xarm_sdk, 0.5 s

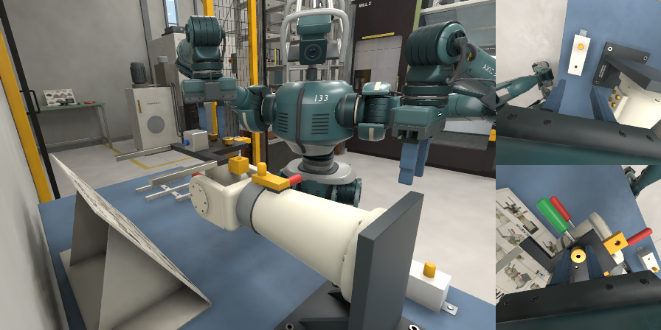R 500 -81 299, -1 0 -100, -74 67 1, 25. L 446 317 243, 0 -1 -100, 95 -31 0, 44. Base. Camera 969 290 417, -81 -49 -32, -50 86 -4
right.set_servo_cartesian([500.4, -80.7, 299.2, 179.7, -0.3, -132.0])
right.set_gripper_position(191)
left.set_servo_cartesian([445.6, 316.6, 243.2, 179.7, 0.3, 71.9])
left.set_gripper_position(341)
base.move(0.0, 0.0, 0.0)

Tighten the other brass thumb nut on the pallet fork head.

right.set_servo_cartesian([501.7, -80.9, 300.3, 180.1, 0.1, -193.6])
right.set_gripper_position(154)
left.set_servo_cartesian([445.7, 316.5, 243.1, 179.8, 0.3, 71.9])
base.move(0.1, 0.0, 0.0)
